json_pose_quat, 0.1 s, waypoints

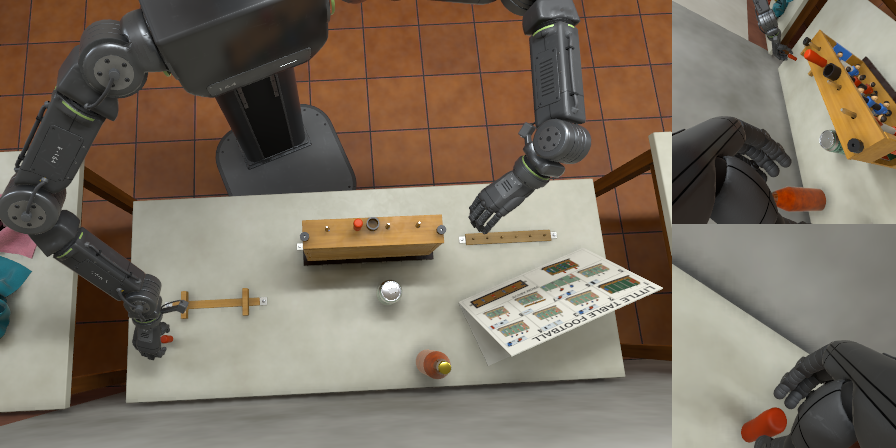R 448 -449 694, 0 0 -100, 82 -57 0, 33, tips 13 16 104, 18 61 105, 3 62 105, -10 62 102, -23 63 92. L 504 316 995, 34 0 -94, 1 100 1, 50, tips 13 -8 105, 18 -70 105, 3 -71 105, -11 -71 102, -23 -73 92. Base. Camera 597 -49 1946, -20 8 -98, 39 92 0
{"right": {"position": [0.448, -0.449, 0.694], "rotation": [0.000, -0.887, -0.462, 0.000], "gripper": 0.033, "thumb": [0.013, 0.016, 0.104], "index": [0.018, 0.061, 0.105], "middle": [0.003, 0.062, 0.105], "ring": [-0.010, 0.062, 0.102], "little": [-0.023, 0.063, 0.092]}, "left": {"position": [0.504, 0.316, 0.995], "rotation": [0.171, 0.007, 0.985, 0.001], "gripper": 0.050, "thumb": [0.013, -0.008, 0.105], "index": [0.018, -0.070, 0.105], "middle": [0.003, -0.071, 0.105], "ring": [-0.011, -0.071, 0.102], "little": [-0.023, -0.073, 0.092]}, "base": [0.000, 0.000, 0.000]}

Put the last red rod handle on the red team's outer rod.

{"right": {"position": [0.448, -0.449, 0.685], "rotation": [-0.002, -0.887, -0.461, 0.004], "gripper": 0.029, "thumb": [0.013, 0.018, 0.104], "index": [0.018, 0.059, 0.105], "middle": [0.003, 0.058, 0.105], "ring": [-0.010, 0.057, 0.102], "little": [-0.023, 0.060, 0.092]}, "left": {"position": [0.504, 0.317, 0.995], "rotation": [0.168, 0.007, 0.986, 0.001]}}
